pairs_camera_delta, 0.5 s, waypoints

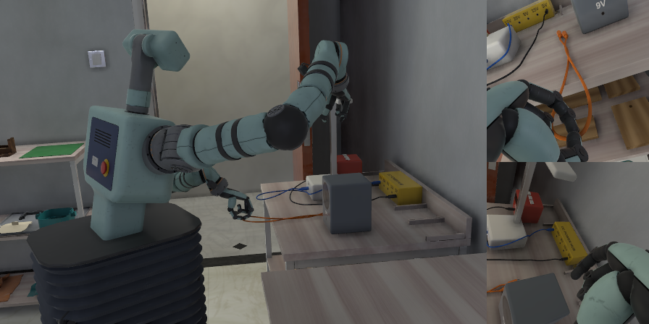R 242 -109 1289, -19 91 38, 75 -12 66, 37, tips 13 5 95, 13 74 96, 5 37 62. L 0 183 1501, 20 97 -10, -93 16 -34, 0, tips 17 -32 91, 19 -43 93, 5 -38 53. Base. Camera 574, -6 -96 -26

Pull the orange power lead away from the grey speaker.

R: position x=+0 y=+0 z=+0 middle middle_x=+0 middle_y=+0 middle_z=+0 | L: position x=-53 y=+13 z=+1 rotation rx=+0.1 ry=+0.0 rz=+0.4 thumb thumb_x=-1 thumb_y=-6 thumb_z=-3 index index_x=-2 index_y=+7 index_z=-5 middle middle_x=+0 middle_y=+0 middle_z=+0 | base forward=+0 left=+0 turn_left=+0.0
